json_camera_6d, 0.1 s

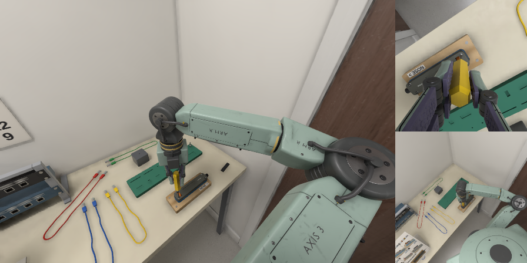R -72 159 493, 0 82 57, -99 9 -14, 20. Base. Camera 567, 0 -82 -57
{"arm": {"position": [-0.072, 0.159, 0.493], "rotation": [0.166, 0.560, -0.811, -0.986, 0.093, -0.137], "gripper": 0.020}, "base": [0.000, 0.000, 0.000]}

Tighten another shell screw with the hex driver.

{"arm": {"position": [-0.072, 0.160, 0.493], "rotation": [-0.310, 0.540, -0.782, -0.951, -0.176, 0.255], "gripper": 0.000}, "base": [0.000, 0.000, 0.000]}
